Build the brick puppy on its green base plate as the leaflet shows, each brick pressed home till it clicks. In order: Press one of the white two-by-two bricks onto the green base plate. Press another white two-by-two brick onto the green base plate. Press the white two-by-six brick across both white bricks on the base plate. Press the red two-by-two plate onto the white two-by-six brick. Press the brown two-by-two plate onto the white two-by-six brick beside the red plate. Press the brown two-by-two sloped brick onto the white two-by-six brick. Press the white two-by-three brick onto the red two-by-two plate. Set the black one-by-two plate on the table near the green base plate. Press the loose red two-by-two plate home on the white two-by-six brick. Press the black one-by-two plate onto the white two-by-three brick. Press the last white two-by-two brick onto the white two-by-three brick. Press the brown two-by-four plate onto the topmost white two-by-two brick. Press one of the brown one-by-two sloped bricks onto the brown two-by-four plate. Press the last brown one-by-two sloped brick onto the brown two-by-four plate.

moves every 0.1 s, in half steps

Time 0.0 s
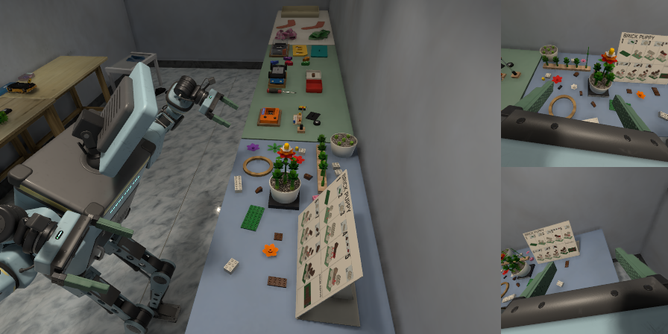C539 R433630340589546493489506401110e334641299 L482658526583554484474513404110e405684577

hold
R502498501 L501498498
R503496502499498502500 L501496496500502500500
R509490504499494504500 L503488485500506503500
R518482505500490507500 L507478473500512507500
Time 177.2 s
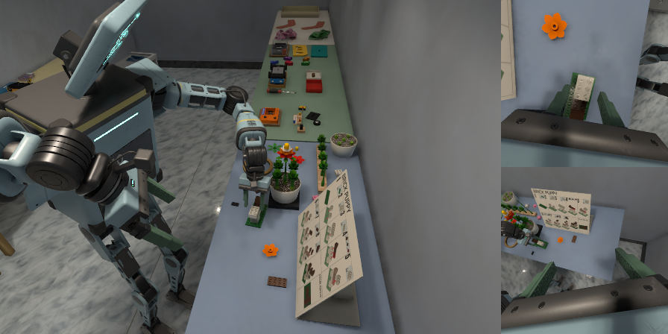C539 R462610345555582515527500404110e356566349 L497720460492597476406501533051e484650547

L465478532499500502500
L452498540496500502500
L448518539490500503500
L450530536487500505500
L458542539483500507500
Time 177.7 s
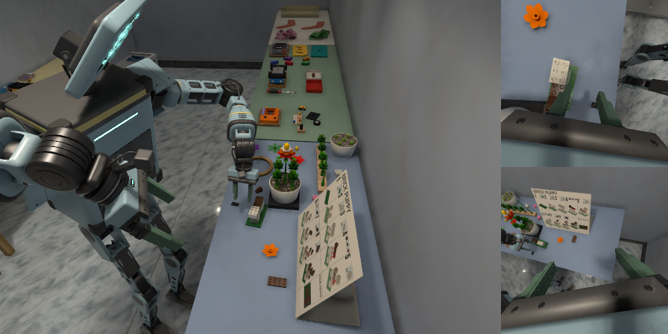C539 R462610345555582515527500404110e356566349 L485720469490595470405501533046e478648560

L466548545481500506500
L473548549482500505500
L479546547488500504500
L487538535492500504500
L492528521
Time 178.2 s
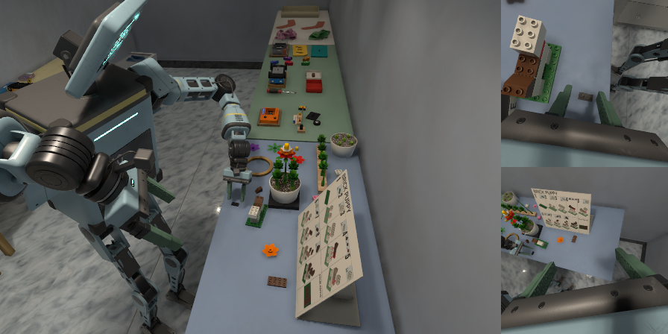C539 R462610345555582515527500404110e356566349 L479733481486589457405500532046e469647571

L496516509497500500500
L499508504
hold
hold
hold
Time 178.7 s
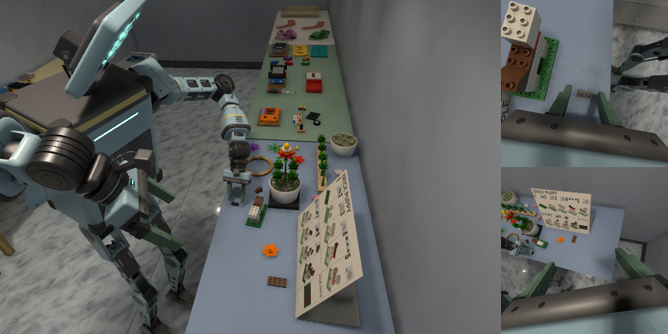C539 R462610345555582515527500404110e356566349 L478735482485588456405500532046e469648572

Re502510497 L498506496
L496512495503502500500
L496520499
L503514495
L494522501
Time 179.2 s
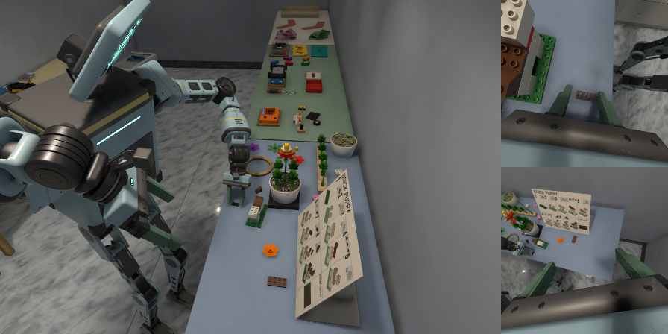C539 R462610345555582515527500404110e355567348 L478739482485589457406500533046e470650571

L497514500
hold
hold
L500500500500500500460
L500500500500500500460
L500500500500500500460
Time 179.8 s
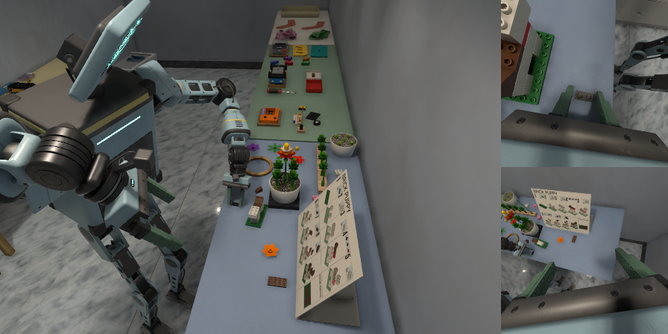C539 R462610345555582515527500404110e356567348 L478740482485589457406500533033e470651571

L500500500500500500467
hold
L500498500
L501494498
L503482495
L505470489
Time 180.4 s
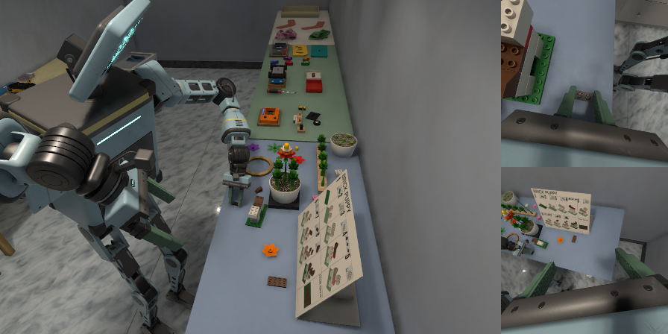C539 R462610345555582515527500404110e356567348 L478739481485589457406500533031e470651571

L511452474
L519440462
L528434449
L534436441
L543446440
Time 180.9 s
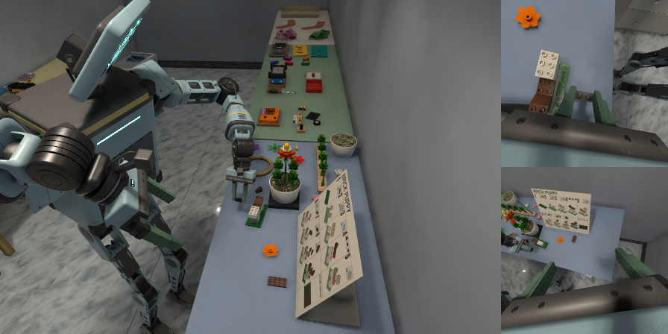C539 R462610345555582515527500404110e356567348 L484722470485589457406500533031e475649566

L550460442499498502500e533502450
L551480448
L547494457
L532506471
R500500500 L520506482
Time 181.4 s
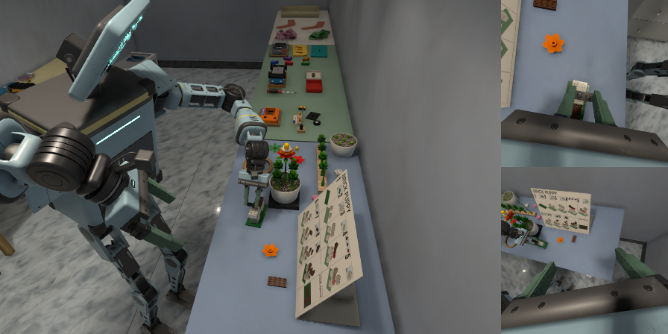C539 R462610345555582515527500404110e356567348 L496717457485589457406499533031e481652554

L510506492
L504504498
L500504500
hold
hold
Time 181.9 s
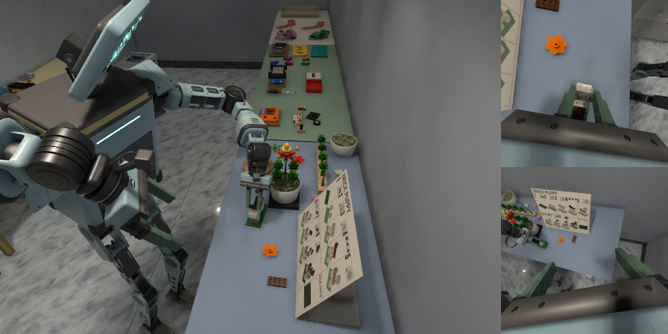C539 R462610345555582515527500404110e356567348 L497718456485589457406500533031e482652552

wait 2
L500500497
L497500493
L499502492
L500504490500502500500
L498504489
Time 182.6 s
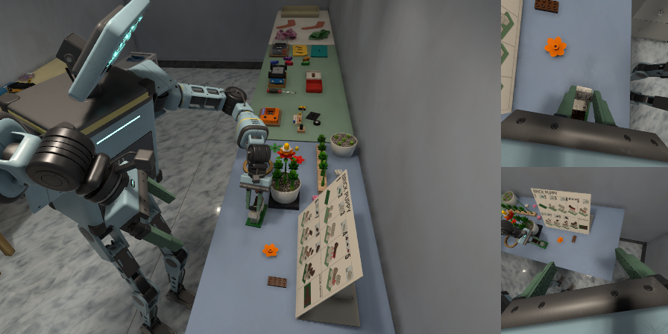C539 R462610345555582515527500404110e356567348 L497719454485589457406500533031e482653551

L497504490
L499506492
L499506492
L498508496
L498508499
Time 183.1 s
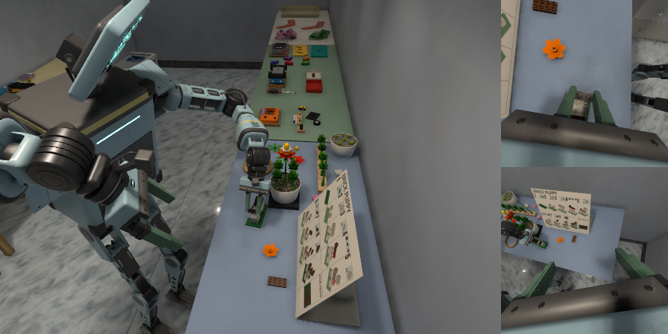C539 R462610345555582515527500404110e356567348 L496721452485589457406500533031e483654549

L500508500
L500506500
L500506500
L500506500
L500506500
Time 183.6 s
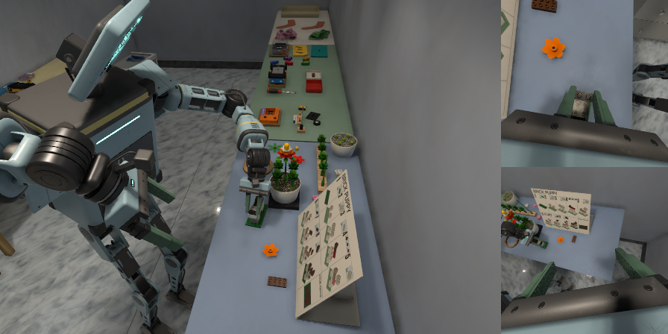C539 R462610345555582515527500404110e356567348 L496722452485589457406500533031e482655549

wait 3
L500504500
L500506500
hold
hold
L499502502
L499500502500500500521
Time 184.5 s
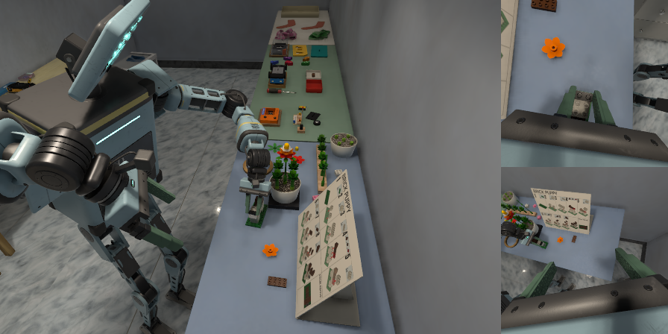C539 R462610345555582515527500404110e356567348 L496722452485589457406500533031e482655549

hold
hold
hold
hold
L501496498
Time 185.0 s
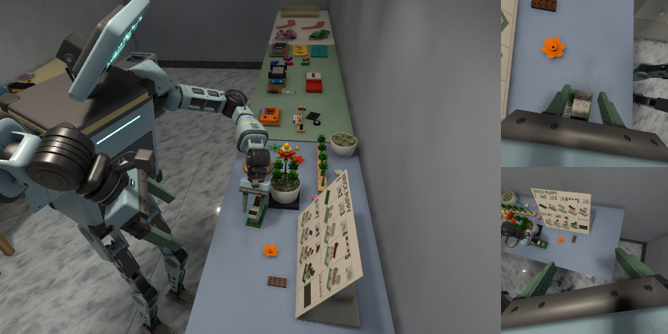C539 R462610345555582515527500404110e356567348 L496722452485589457406500533052e482655549

L501492498
L500482500501502498500
L498470506
L497454518503506500500
L495446531503510500500
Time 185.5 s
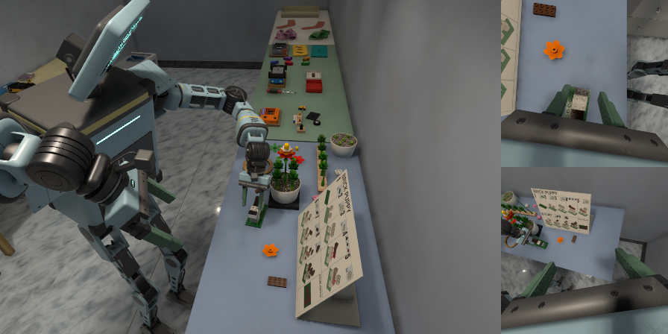C539 R462610345555582515527500404110e356567348 L496716454484589458407501536052e483652551

L493442551507516497500
L489446571510524497500
L488446582511528495500
L488448590511530495500
L493448590511532495500
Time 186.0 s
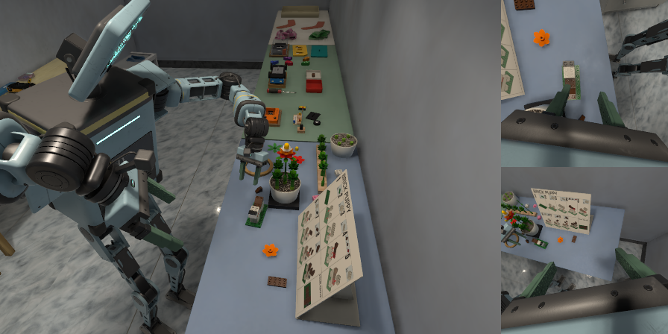C539 R462610345555582515527500404110e356567348 L493699476480594471418501558052e478641564

L503452586510534492500
L520458580510534492500
L536464574510534492500
L552468566511532491500
L559472561510532490500
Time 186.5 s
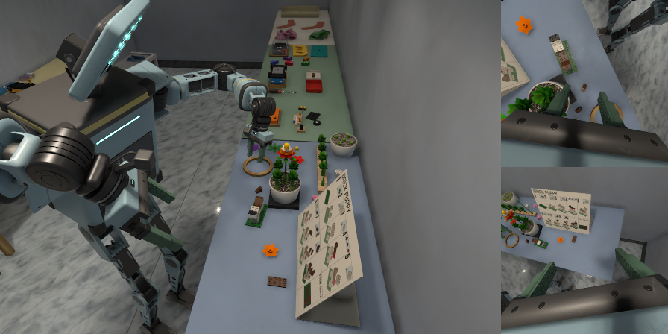C539 R462610345555582515527500404110e356567348 L503689496482597486441501581052e473635572

L568472560508534489500e503484500
L572476558508532489500e506486495
L578482555508530489500e510492490
L585488553505530489500
L590492549505530489500
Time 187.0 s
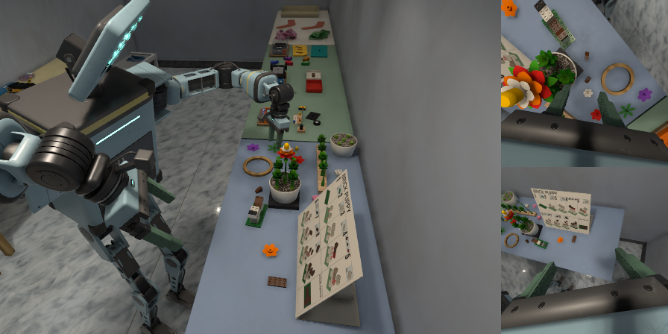C539 R462610345555582515527500404110e356567348 L522684510489599495465501594052e475632570

L594494547504530488500
L594500544504528488500
L588506542504526488500
L572520533504522491500
L553538525503516492500
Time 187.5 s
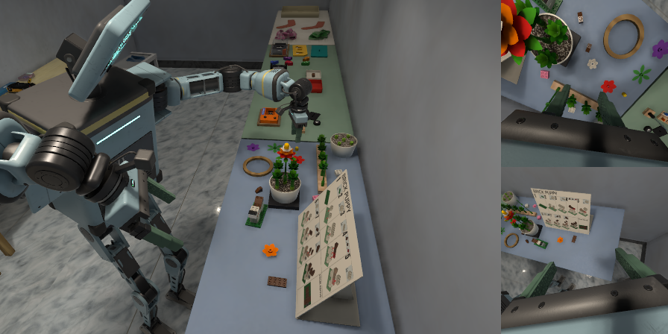C539 R462610345555582515527500404110e356567348 L547686522498600499491500600052e481633562

L533556516502510494500
L517564507
L506560502501502498500
L502546501
L500528500
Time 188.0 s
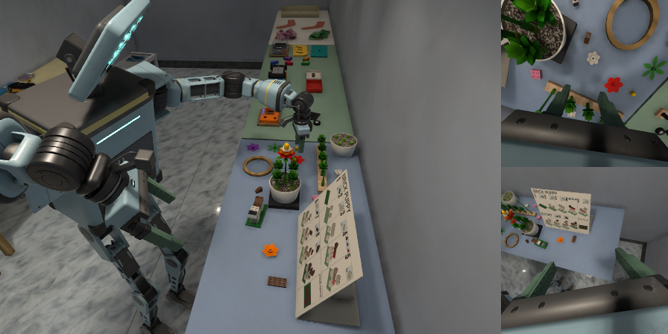C539 R462610345555582515527500404110e356567348 L551700523499600500494500600052e482638559

L498514499
hold
L500502500
hold
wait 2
B506504500
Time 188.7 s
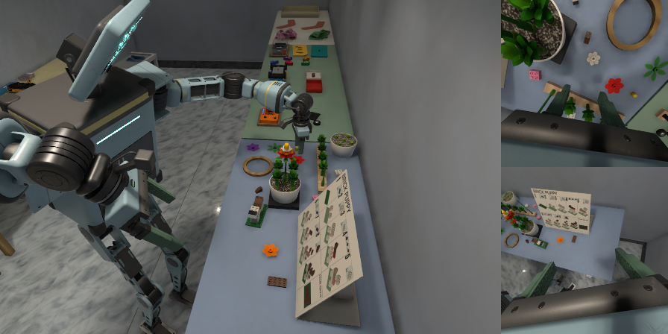C539 R462610345555582515527500404110e356567348 L551701523500600500494500600052e482638559

B517511499
L506504499500500500500 B528519499
B537526499
B544530498
L503500502 B546531498
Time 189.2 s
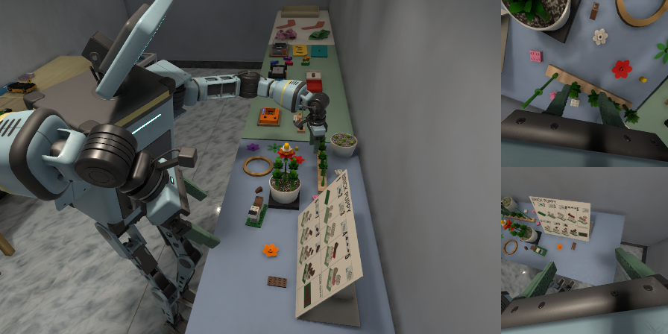C539 R481611346555582515526500404110e374567350 L570702524500600500494500600052e502639560

B545530498
B541527498
B533522498
B523515499
B511508500
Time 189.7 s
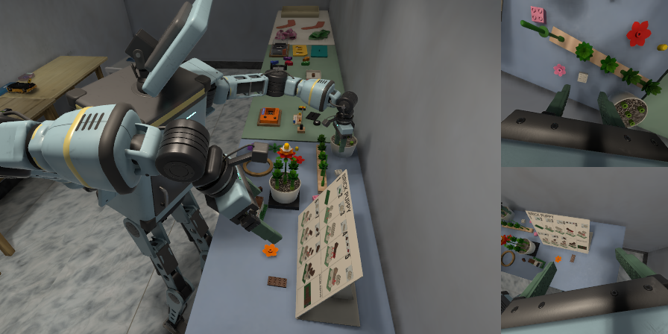C539 R506611347555582515526500403110e398567352 L596702524499600500495500600052e527638561

hold
hold
hold
hold
hold
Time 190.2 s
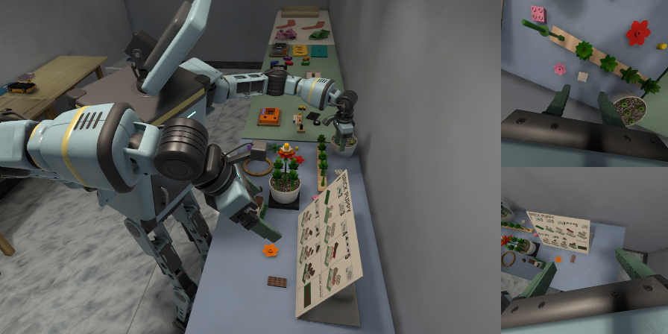C539 R505610347555582515526500403110e399567352 L595701525500600500495500600052e527638561

hold
hold
hold
hold
hold
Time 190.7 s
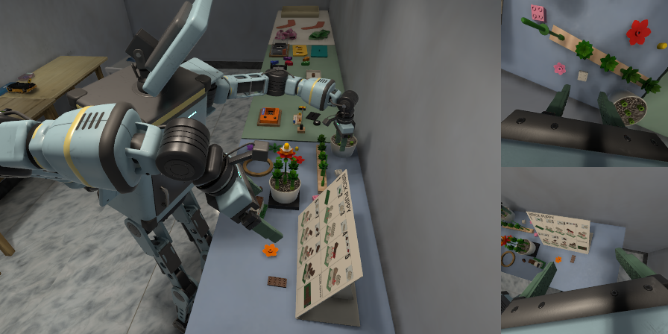C539 R505610347555582515526500403110e399567352 L596701525500600500495500600052e527638561

L500504500
L502510501
L506528499
L510548500
L514572498
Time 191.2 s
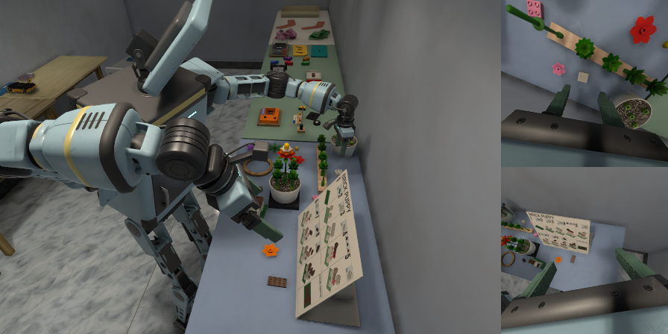C539 R505610347555582515526500403110e399567352 L597706525500600500495500600052e528641559

L516586499500500500495
L513590499
L510584502501498498500
L506564502
L503544500
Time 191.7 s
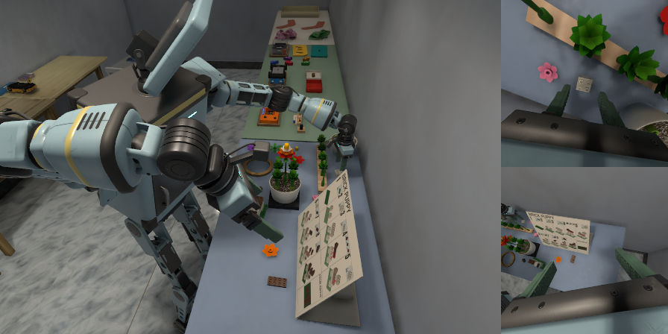C539 R505610347555582515526500403110e399567352 L600730524500600500494500600052e530651548

L503524500
L500510500
L500502500
hold
L500500500
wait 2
L500506500
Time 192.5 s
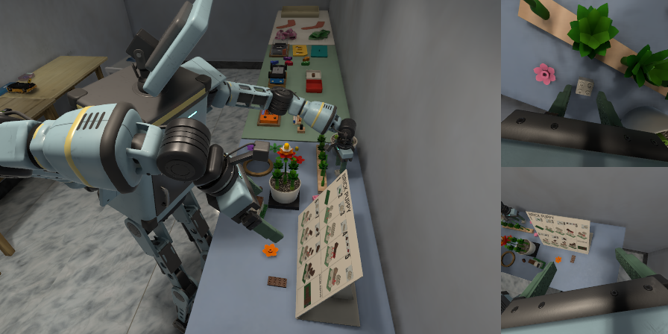C539 R505610347555582515526500403110e399567352 L600733524500600500494500600047e531652546

L500516500
L500528500500502500500
L501532498
L500524500
L500512500
